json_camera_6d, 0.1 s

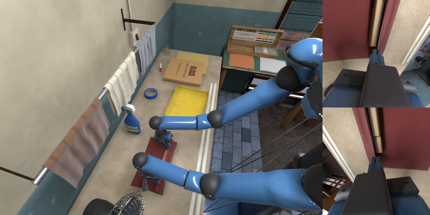R 45 237 1067, 33 69 64, -90 3 44, 2. L -20 398 924, 33 69 64, 90 -2 -44, 2. Base. Camera 1845, -1 -66 -75
{"right": {"position": [0.045, 0.237, 1.067], "rotation": [-0.284, 0.723, -0.630, -0.899, 0.029, 0.438], "gripper": 0.002}, "left": {"position": [-0.020, 0.398, 0.924], "rotation": [0.290, -0.720, 0.631, 0.897, -0.025, -0.441], "gripper": 0.002}, "base": [0.000, 0.000, 0.000]}

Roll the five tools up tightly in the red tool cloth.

{"right": {"position": [0.040, 0.237, 1.069], "rotation": [-0.292, 0.720, -0.629, -0.887, 0.043, 0.461], "gripper": 0.000}, "left": {"position": [-0.024, 0.399, 0.927], "rotation": [0.290, -0.719, 0.631, 0.887, -0.045, -0.459], "gripper": 0.000}, "base": [0.000, 0.000, 0.000]}
